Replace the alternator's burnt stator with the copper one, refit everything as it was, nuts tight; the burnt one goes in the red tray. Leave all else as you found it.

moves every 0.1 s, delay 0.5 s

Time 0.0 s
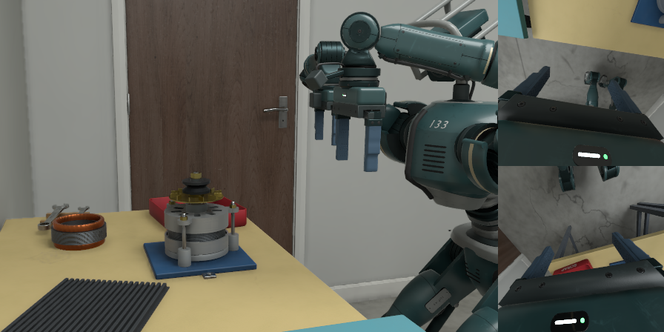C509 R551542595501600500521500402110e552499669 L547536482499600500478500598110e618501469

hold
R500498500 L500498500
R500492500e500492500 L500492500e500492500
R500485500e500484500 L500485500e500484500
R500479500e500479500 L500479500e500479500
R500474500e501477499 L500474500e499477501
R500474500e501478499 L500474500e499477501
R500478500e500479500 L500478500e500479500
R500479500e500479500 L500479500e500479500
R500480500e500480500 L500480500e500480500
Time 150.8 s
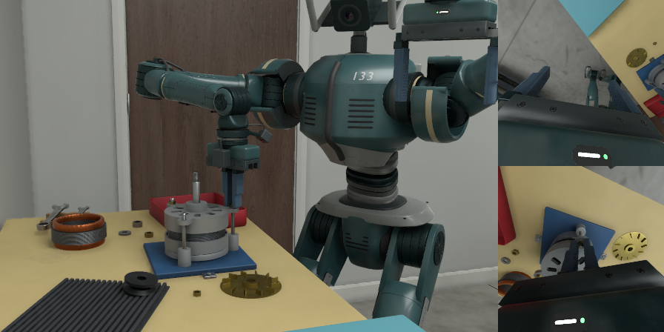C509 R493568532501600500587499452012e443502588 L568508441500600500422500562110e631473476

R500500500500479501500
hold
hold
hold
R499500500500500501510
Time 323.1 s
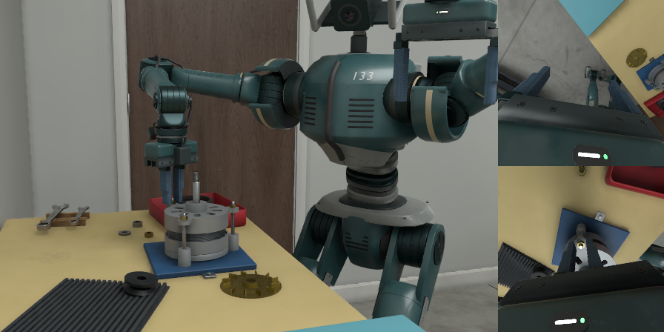C509 R460568540500600500550500586020e440501611 L568508441500600500422500562110e631473476

R500500500501447500500
R500499500500447500500
R500500500500447500500
R500500500500447501500e500499500
R500500500500447501500
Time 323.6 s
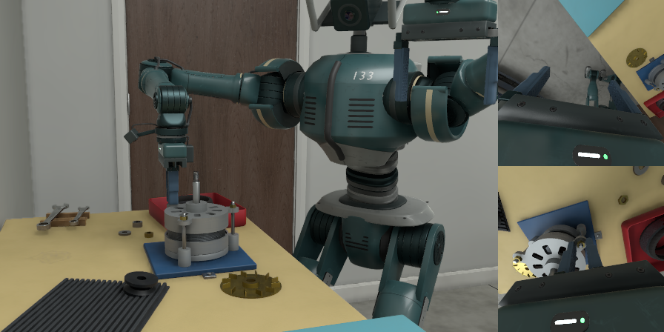C509 R460568540500600500447500585020e440501611 L568508441500600500422500562110e631473476

R500500500500448500500
R500500500500447500500
R500500500500451500500e500499501
R500500500500469500500
hold
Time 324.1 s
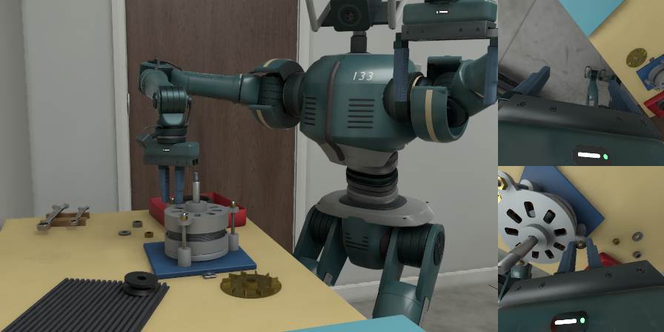C509 R460568540500600500400500503020e440501611 L568508441500600500422500562110e631473476

hold
R500500500500500500500
hold
R500500500500500500480
hold
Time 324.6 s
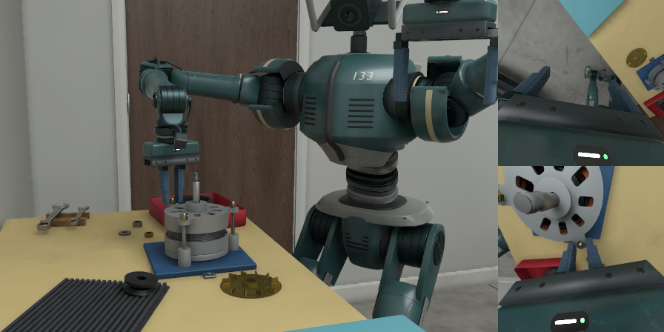C509 R460568540500600500420500441020e440502612 L568508441500600500422500562110e631473476

hold
hold
R500500500500504500500
R500500500500521500500
R500500500500540500500
R500500500500550500500
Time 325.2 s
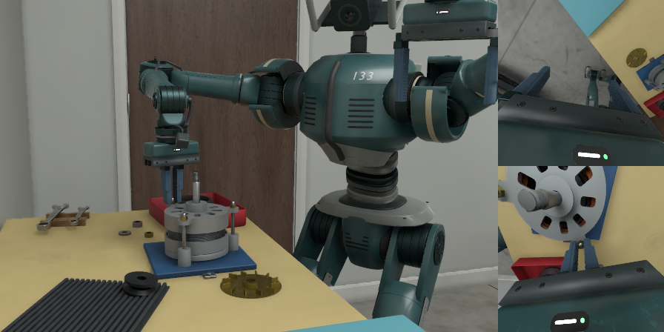C509 R460568540500600500420500440013e440502612 L568508441500600500422500562110e631473476

R500500500500551500500e500498500
R500500500500552499500
R500500500500551499500
R500500500500551500500e500497500
R500500500500551500500
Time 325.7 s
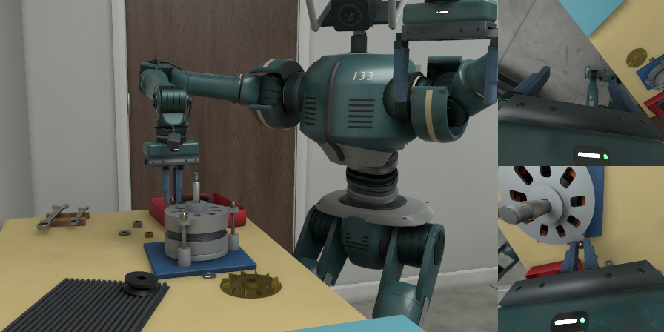C509 R460568540500600500403500476012e440502611 L568508441500600500422500562110e631473476

R500500500499552500500
R500500500499551500500
R500500500500552499500e500497501
R500500500500551499500
R500500500500552500500
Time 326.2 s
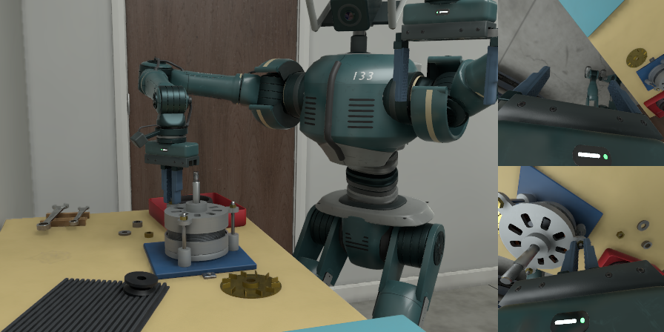C509 R460568540500600500431500572012e440501611 L568507441500600500422500562110e631473476

R500500500500551500500
R500500500500551500500e501496499
R500500500499549500500
R500500500499531500500
R500500500500511500500
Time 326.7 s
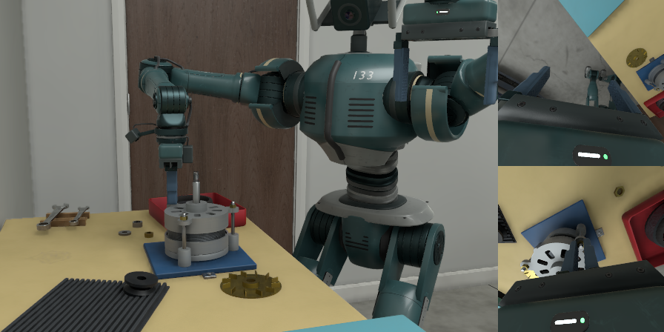C509 R460568540500600500519500598012e440501611 L568508441500600500422500562110e631473476

hold
hold
R500500500500501500511
hold
hold
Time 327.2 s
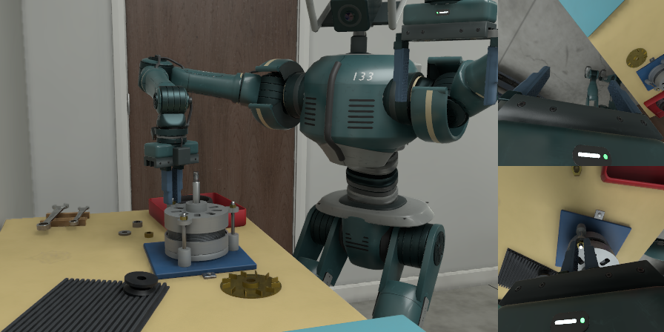C509 R460568540500600500574500567012e440500611 L568508441500600500422500562110e631473476

hold
R500499500500499500500
R500490500500494500500
R500480500500487500500
R500474501500474500500
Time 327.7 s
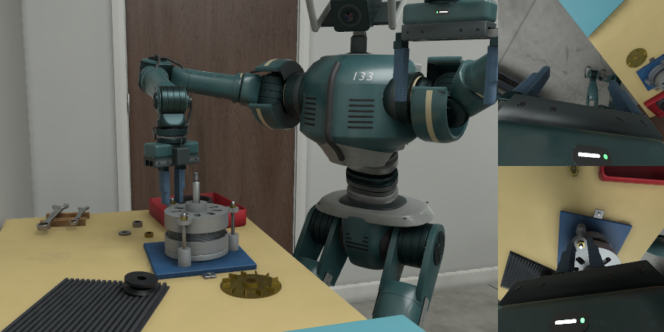C509 R460568540500600500575500566023e440500611 L568508441500600500422500562110e631473476

R500472500500461500500
R501473498500455500500
R501474496500453500500e502490497
R502477494500453501500
R503480491500454501500
R504483488501454500500
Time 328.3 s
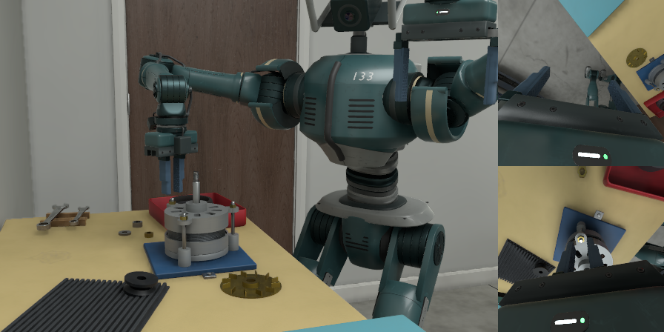C509 R460560540500600500553500585023e441497612 L568508441500600500422500562110e631473476

R504486486501453500500
R505489483500454500500
R506490481500453500500e503495480
R507493478500453501500e504495477
R508496476500454501500e504498475
